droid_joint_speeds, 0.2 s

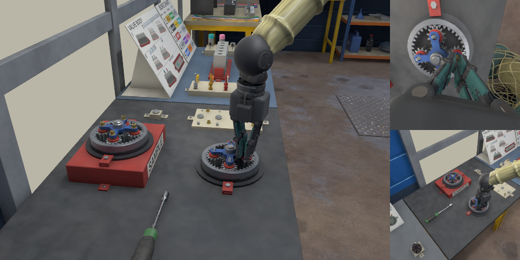R joints 148 36 22 124 -59 -50 145, 602 -248 69, 0 1 -100, -99 10 0, 9. Torso joints 561. Base. Camera 456 475 509, 32 -82 -47, -93 -36 0

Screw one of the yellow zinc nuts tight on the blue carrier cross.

[0.01, -0.02, -0.02, 0.00, 0.02, 0.02, 0.14, 1.00, -0.002, 0.000, 0.000, 0.00]
